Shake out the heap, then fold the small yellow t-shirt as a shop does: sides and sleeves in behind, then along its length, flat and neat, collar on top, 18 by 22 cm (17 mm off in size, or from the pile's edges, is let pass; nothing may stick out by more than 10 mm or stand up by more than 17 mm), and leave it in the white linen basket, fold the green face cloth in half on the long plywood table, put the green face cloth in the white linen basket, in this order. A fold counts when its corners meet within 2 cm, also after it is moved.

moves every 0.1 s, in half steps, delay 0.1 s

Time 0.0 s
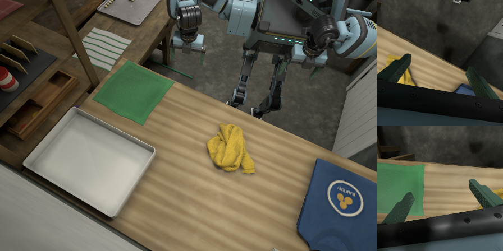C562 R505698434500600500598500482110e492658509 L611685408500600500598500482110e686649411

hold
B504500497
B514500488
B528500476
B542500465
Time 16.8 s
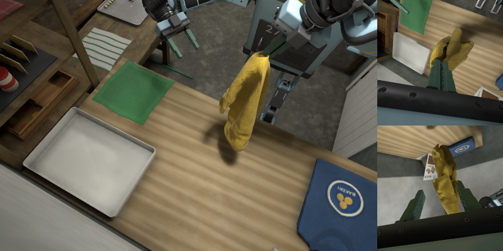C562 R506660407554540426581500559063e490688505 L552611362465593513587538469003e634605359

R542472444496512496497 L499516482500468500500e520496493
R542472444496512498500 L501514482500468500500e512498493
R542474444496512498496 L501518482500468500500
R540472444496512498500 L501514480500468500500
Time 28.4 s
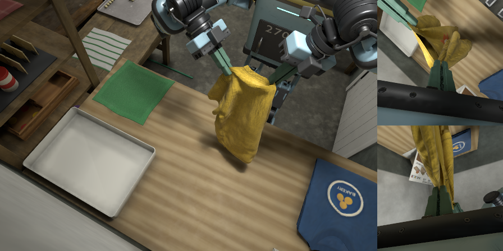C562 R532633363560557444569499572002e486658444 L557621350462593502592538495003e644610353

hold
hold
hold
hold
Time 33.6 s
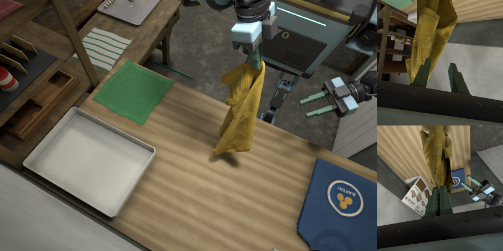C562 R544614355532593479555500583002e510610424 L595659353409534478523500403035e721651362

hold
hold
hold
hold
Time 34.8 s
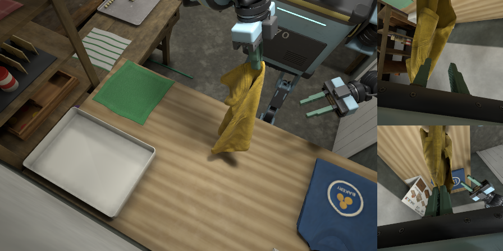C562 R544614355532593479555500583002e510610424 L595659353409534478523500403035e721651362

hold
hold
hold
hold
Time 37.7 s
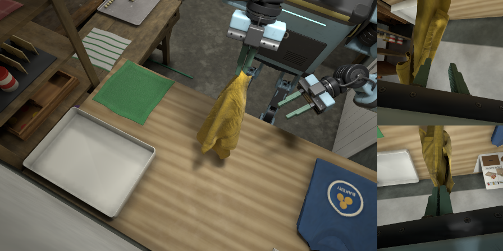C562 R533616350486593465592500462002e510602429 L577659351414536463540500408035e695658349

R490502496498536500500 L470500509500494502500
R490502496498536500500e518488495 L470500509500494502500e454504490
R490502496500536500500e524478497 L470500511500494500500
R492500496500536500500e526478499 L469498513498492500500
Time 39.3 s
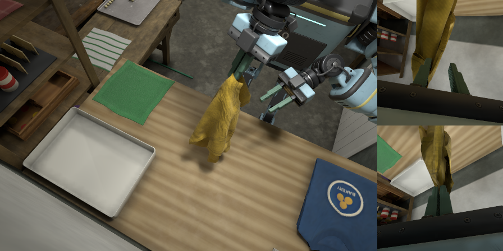C562 R529616348471593476564500423002e518597426 L565659355417534455548500412035e676662345

hold
hold
hold
hold
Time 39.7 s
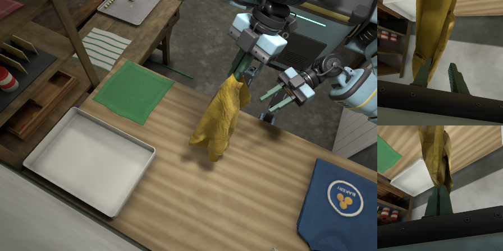C562 R529616348471593476564500423002e518597426 L565659355417534455548500412035e676662345

hold
hold
hold
hold
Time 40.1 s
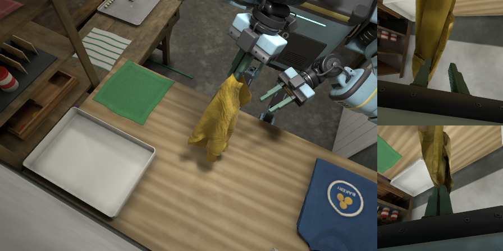C562 R529616348471593476564500423002e518597426 L565659355417534455548500412035e676662345

hold
hold
hold
hold
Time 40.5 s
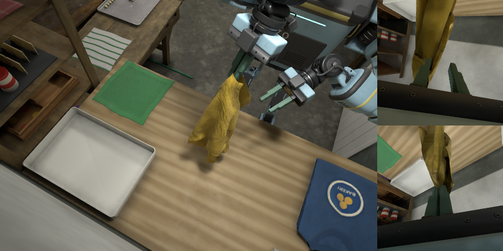C562 R529616348471593476564500423002e518597426 L565659355417534455548500412035e676662345

hold
hold
R500500500500510500500 L490500494498496500500
R500500500500520500500e518490495 L478502491498490502500
R500500498500524500500e526482497 L473502489498488504500
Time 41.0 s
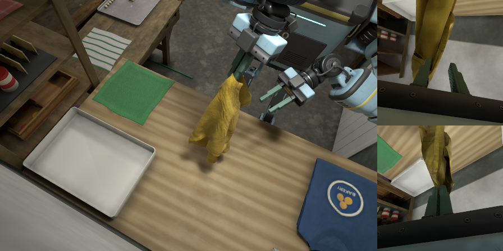C562 R529616348471593477562500421002e519597426 L564659355418534454549500413035e675662345

R500498500500526500500 L473502489498486504500
R500500500500526500500 L476504491496486504500
R500500500500524500500 L476500491496488504500
R498500500500524500500 L476502491498488502500
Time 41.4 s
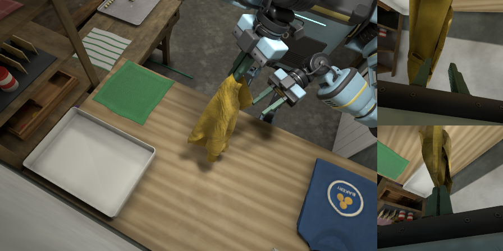C562 R529616348467593483546500411002e524595425 L559659353422530446557500418035e666664346

R500500500500524500500e526492493 L474502491498488502500
R500500500500524500500 L474502491496488504500
R500498500498522502500 L476502491496488504500
R500500500500514500500e514498499 L475502489498488504500
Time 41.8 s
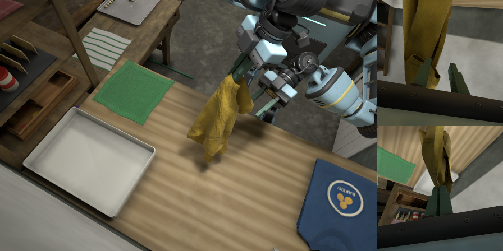C562 R529616348464593489529500404002e529594423 L553659351426527438564499423035e657666347

L476500491498488504500
L486500497498492502500
L496502500
hold
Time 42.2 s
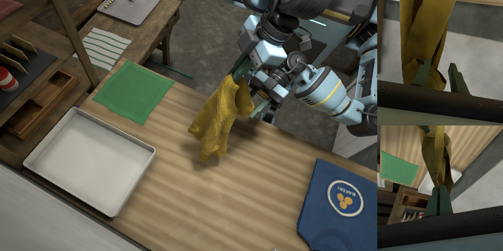C562 R529616348464593491523500403002e531594422 L548660349431525432570500428035e650667349

hold
hold
hold
hold
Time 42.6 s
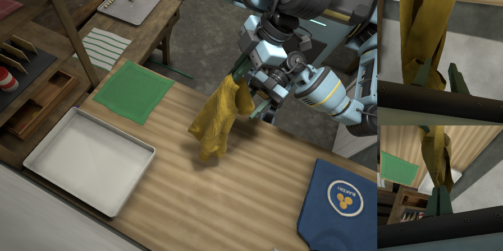C562 R529616348464593491523500403002e531594422 L549660349431525432570500429035e650667349

hold
hold
hold
hold
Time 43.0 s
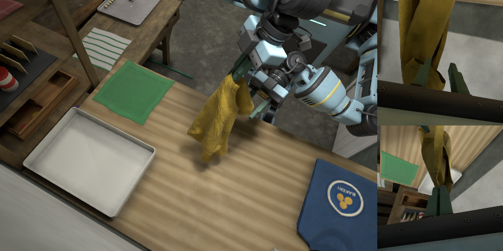C562 R529616348464593491524500403002e531594422 L549660349431525432570500429035e650667349

hold
R500500500
hold
hold
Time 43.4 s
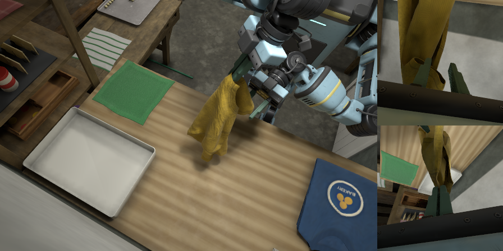C562 R529616348464593491524500403002e531594422 L549660349431525432570500429035e650667349

hold
hold
hold
hold
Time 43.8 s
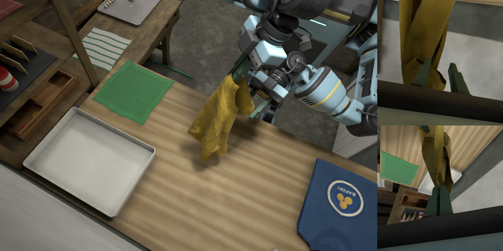C562 R529616348464593491524500403002e531594422 L549660349431525432570500429035e650667349

hold
L483504483496500502497
L468508467494500506500e494502502
L466510465494500506495
L471506469494500506500
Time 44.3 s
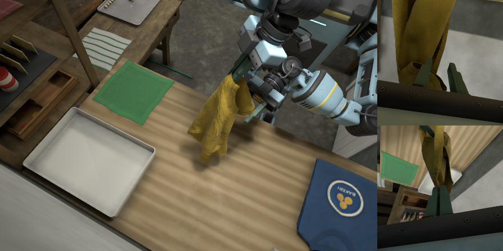C562 R529616348464593491524500403002e531594422 L544661344430521431570500429028e650668349

L473506473494500504500
L475506475496500504500
L479506477
L481504479498500502500
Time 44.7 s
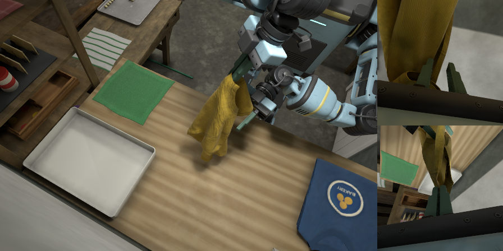C562 R529616348464593491524500403002e531594422 L539662339430516431570500429028e648669350

L483502483
L487502487498502502500e496494500
L494502492
L498500496
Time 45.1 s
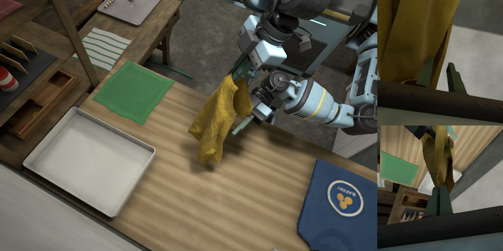C562 R529616348464593491524500403002e531594422 L535663335429515431570500428028e646669350

hold
hold
hold
hold
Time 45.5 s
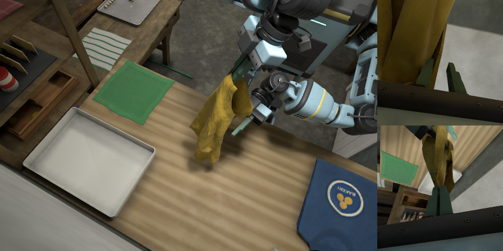C562 R529616348464593491524500403002e531594422 L535663335429515431570500428028e646669350

hold
hold
hold
hold
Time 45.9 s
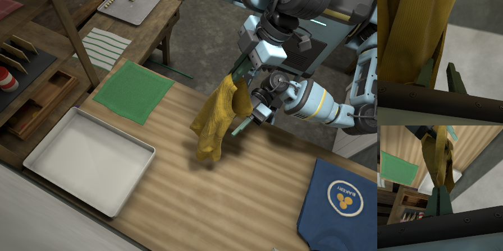C562 R529616348464593491524500403002e531593422 L535663335429515431570500428028e646668350

hold
hold
hold
hold
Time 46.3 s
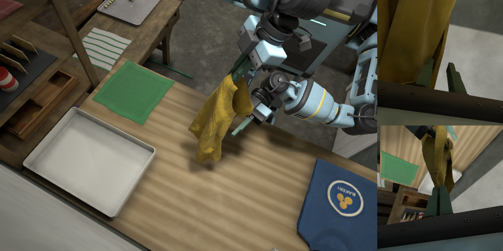C562 R529616348464593491524500403002e531593422 L535663335429515431570500428028e646668350

hold
hold
hold
hold
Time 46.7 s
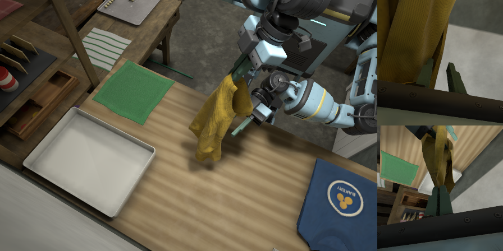C562 R529616348464593491524500403002e531593422 L535663335429515431570500428028e646668350

hold
hold
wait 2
L496500498500500500491
L492500498500500500482
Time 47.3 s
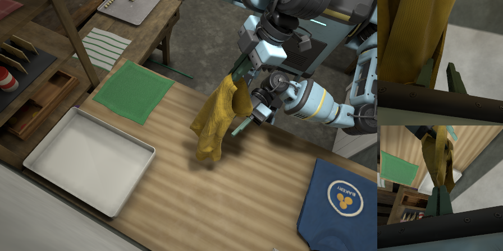C562 R529616348464593491524500403002e531593422 L535663335429515431570500428028e646668350

L490500500
L492502500
hold
hold
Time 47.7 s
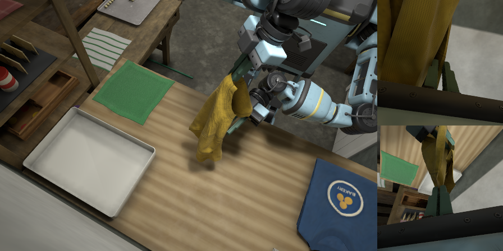C562 R529616348464593491524500403002e531593422 L533663335429515431570500428010e645669351

hold
L500500500500500500503
hold
L500500500500500500495
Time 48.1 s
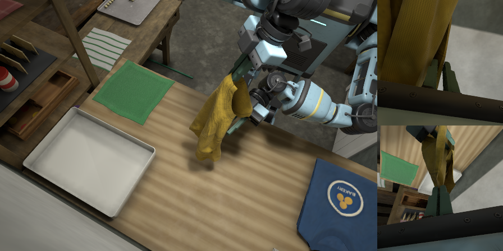C562 R529616348464593491524500403002e531593422 L533663335429515431570500428013e645669351

hold
hold
L500500500500500500495
hold
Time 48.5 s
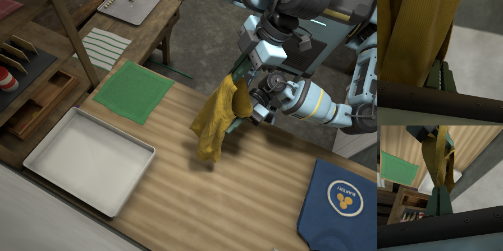C562 R529616348464593491524500403002e531593422 L533663335429515431570500428002e645669351

hold
hold
hold
hold
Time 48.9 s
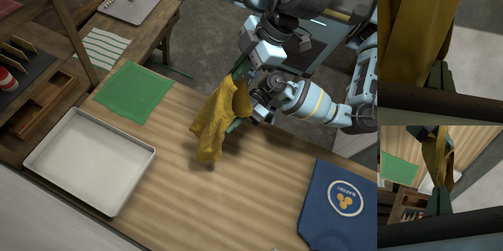C562 R529616348464593491524500403002e531593422 L533663335429515431570500428002e645669351

hold
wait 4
R500502500498486502500 L510494496502504498500
R500504502498472502500 L520490493504510494500
R500504502500468500500 L524488491506514492500
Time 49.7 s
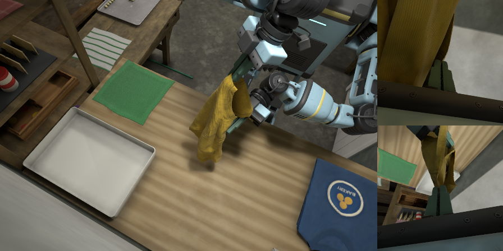C562 R529617348464592488530500405002e530593423 L535662334428516433568500427002e646668350

R500504502500468500500 L524490493508516490500
R500504500500466502500 L524490491508514490500
R500504502500466502500 L524488493506514492500
R500506502500466500500 L524488493506514492500e539466486
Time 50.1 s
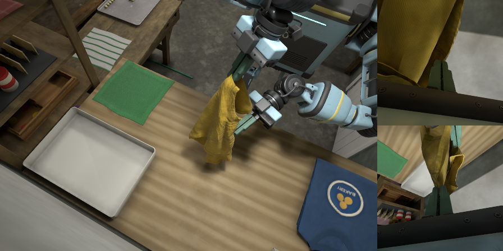C562 R529617348467592479553500415002e522593427 L540660332423524442560499420002e654663347

R500504502500466500500 L524486493508514492500
R500504502500466500500e475498519 L522486493508514492500
R500504502498466500500 L522486493506514492500
R500504502498468502500 L522486495506514490500
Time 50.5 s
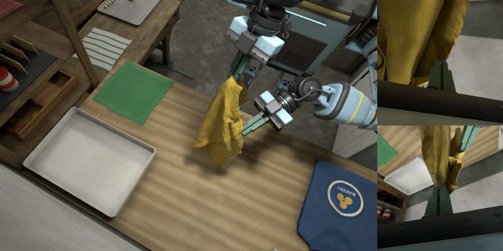C562 R529619349473592471572500431002e516594430 L545657331419532451551499414002e662656344

R500506502500468502500 L522486495506514490500
R500506500502466506500 L522486495499514486500
R500504500503466512500 L522484495493514482500
R502506502503466516500 L520482497489514478500
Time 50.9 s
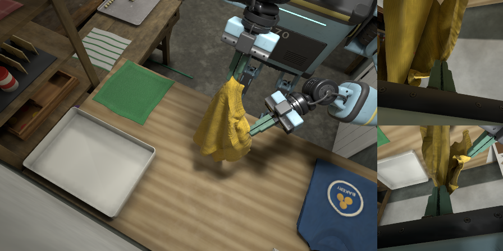C562 R529620349478591465587503451002e511596433 L549654330417540460542496409002e669649343

R500506504503466516500 L522484497487514479500
R500506502503466514500 L522484497487514479500
R500506502505466514500 L520484497489514478500
R500504502505468514500 L520482497489514478500
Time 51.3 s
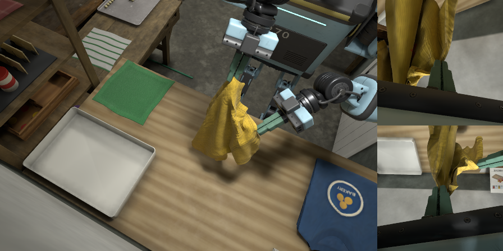C562 R529621349477589461596514475002e508597435 L554651329421549464531482407002e672640343

R502504502503468516500e490500510 L520480497489514478500
R502506504503466516500 L522480499487514481500
R502506504503466514500 L522480499487514481500
R500508504503466514500 L520482497489512478500
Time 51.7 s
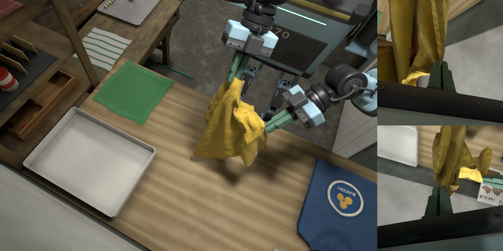C562 R530622350477587457597525500002e506597436 L559646329425558468517470406002e674633343

R500506502503466514500 L520480497489512478500
R502506504503466516500 L520480501487514479500e502464506
R502506504503466516500e490502508 L520478501487514479500
R502506504505466514500 L520476501489514480500
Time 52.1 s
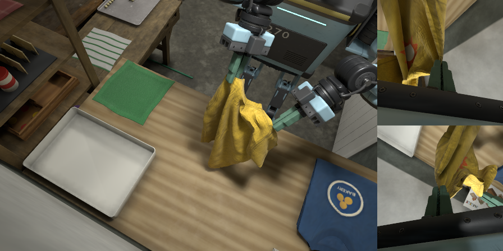C562 R530624350478586453590536524002e503599438 L563642329432566469502460409002e675626344

R502506504505466514500 L520476501489514480500
R502510504503466514500 L520478499489512478500
R502506504503468514500 L518476501487512479500
R502506506503468516500 L518476501487514479500
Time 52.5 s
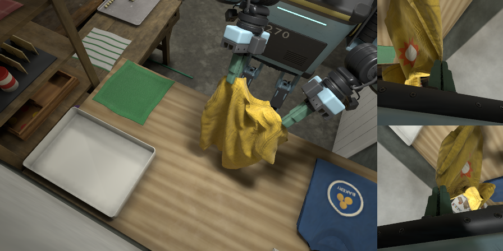C562 R530625351482585451577544547002e500601440 L567637329440574469487453413002e674620346

R502506504503466516500e492502508 L520476503489514478500
R502506504503466514500 L520474501489512480500
R502506504503466514500 L518474503487514481500
R502508506503466514500 L518474503487514479500
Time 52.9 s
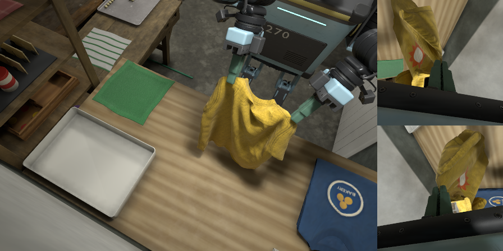C562 R531626352485584448558550565002e498602442 L572632329448579468471449419002e672615347

R502508506503468514500 L516476503489512480500
R500504502502480510500 L510484502493506488500
hold
R502500500
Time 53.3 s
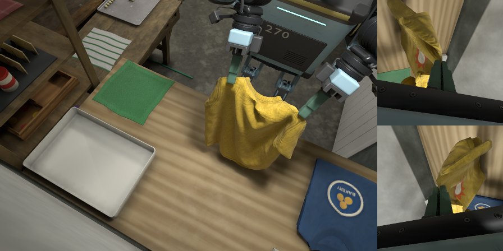C562 R531628353487584447540553575002e496604443 L574627330455583466460447425002e671611349

hold
L500500500500502500500
hold
L500500500
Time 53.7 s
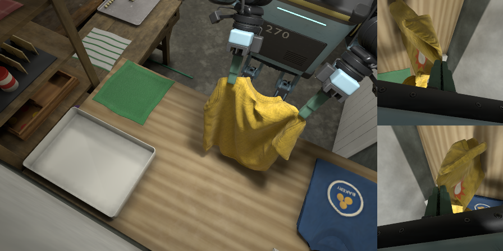C562 R531628353487584447540553575002e496604443 L574627330455583467459447425002e671611349

hold
hold
hold
hold
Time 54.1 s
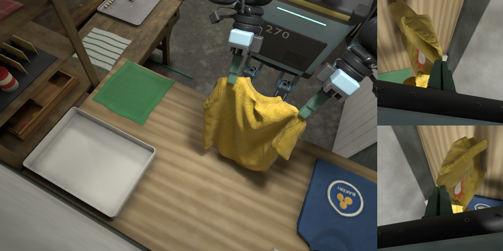C562 R531628353487584447540553575002e496604443 L574627330455583467459447425002e671611349

hold
hold
hold
hold
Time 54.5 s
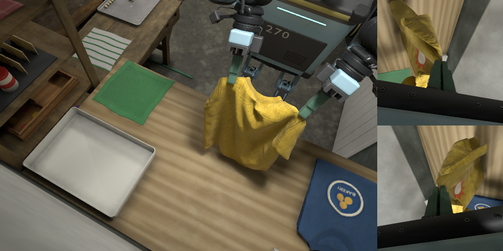C562 R531628353487584447540553575002e496604443 L574627330455583467459447425002e671611349

hold
hold
hold
hold
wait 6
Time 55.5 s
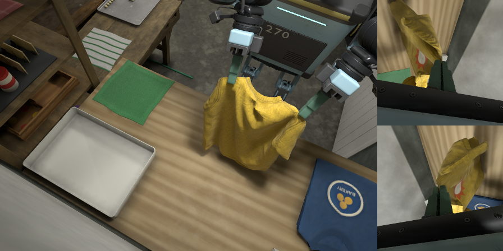C562 R531628353487584447540553575002e496604443 L574627330455583467459447425002e671611349

hold
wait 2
R498486508510500496500 L508486506508500496500
R499474518518500491500 L514472509518500489500
R501466522522500489500 L519464513521500487500
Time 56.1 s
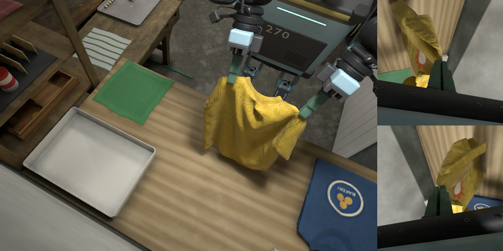C562 R531627354488586450541550576002e497603442 L575627330456584468459449424002e670610349

R501470522524500489500 L519466513524500489500
R501470520524500489500 L519466513524500489500
R499482514522500489500 L514480507522500489500
R485544487516500491500e501516484 L495542482516500491500e484512495
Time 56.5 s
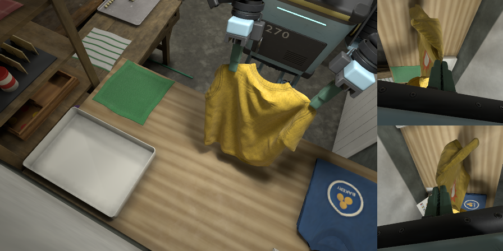C562 R531620358496593464545534583002e500600440 L579619333463592483455467417002e666606351

R474604461510500494500e487544477 L480604457510500494500e487546481
R478588463 L480590463506500496500e491544482
R493518488500500500500 L493520488500500500500e498510496
R518424533494500504500 L517424531494500504500e511460516
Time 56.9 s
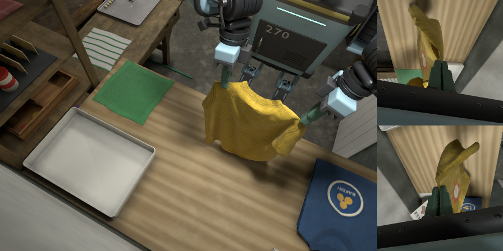C562 R527634353501596472546524585002e500607436 L576633327468594492453477415002e663612348

R533370561490500506500 L533370559490500504500e515436527
R524398547 L526396547e509452522
R506478510 L505476512e500488508
R480582461508500496500e498512490 L478582461506500496500e493538482
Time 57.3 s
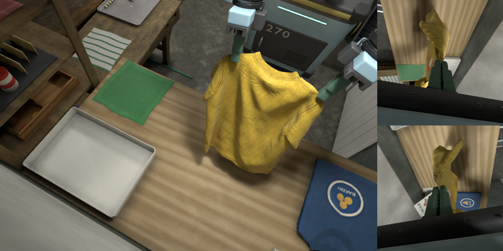C562 R532614362498594467545530584002e502596441 L582613336465593486454470416002e665602353

R467632437510500494500e480568465 L467634437510500496500e487566471
R476594457506500496500e482566467 L478598457508500498500e489550478
R492530490 L496528490e498514494
R509452520496500502500 L509454520496500502500
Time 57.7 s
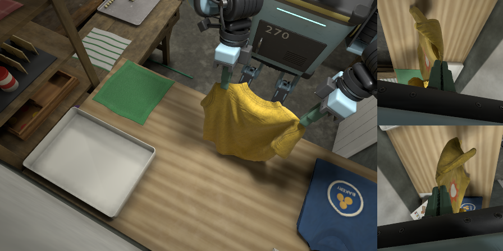C562 R527635352501596473546523586002e500607436 L576634326468594492453477415002e663612348

R515430529496500502500 L515430529
R511450518 L509448518498500500500
R502486502 L502484504
R498502496
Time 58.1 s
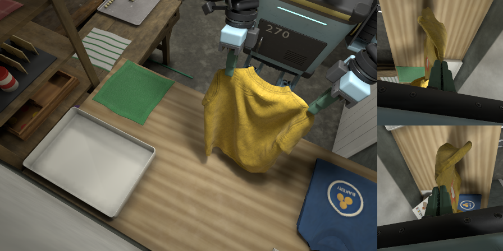C562 R530623357500595470546526585002e501602438 L579622331467594489454474415002e663607350

hold
hold
hold
hold
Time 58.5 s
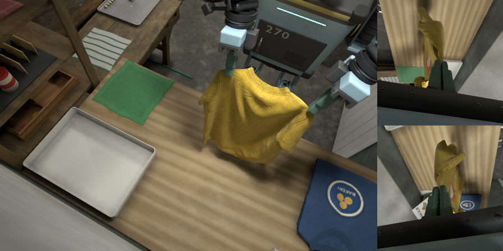C562 R529624357500596471546526585002e501602437 L578623330467594490454475415002e663607350

hold
R500502498 L500502498
R500502498 L500502498
hold
